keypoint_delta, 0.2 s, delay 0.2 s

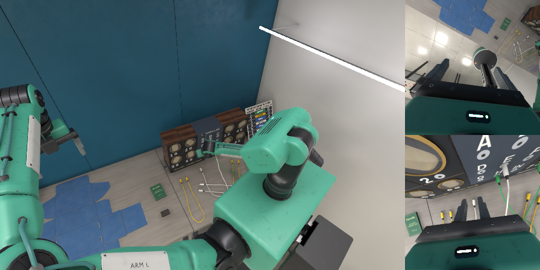R 12 1116 944, -18 87 46, 93 0 36, 26. L -400 503 397, 0 100 0, 71 0 70, 110. Base. Camera 1283, 1 70 71, 100 -1 0

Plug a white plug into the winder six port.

R495525494500498502500498501 L501499500501501500501501500 B500500500
